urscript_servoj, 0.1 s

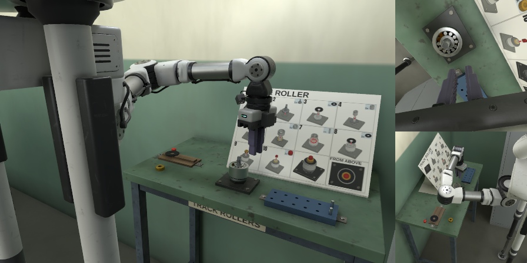R joints -30 99 81 118 78 93 20, 605 -211 122, 1 0 -100, 94 -33 1, 16. Torso joints 620. Base. Camera -85 -439 387, 82 50 -29, 52 -85 0
servoj([-0.5262, 1.7327, 1.4084, 2.0608, 1.3569, 1.6313, 0.3525])
rq_move(219)
set_torso([0.620])
set_base([0.000, 0.000, 0.0000])

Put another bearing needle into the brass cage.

servoj([-0.3637, 1.7562, 1.4471, 1.9702, 1.3582, 1.6076, 0.1802])
set_base([0.000, 0.000, 0.0001])
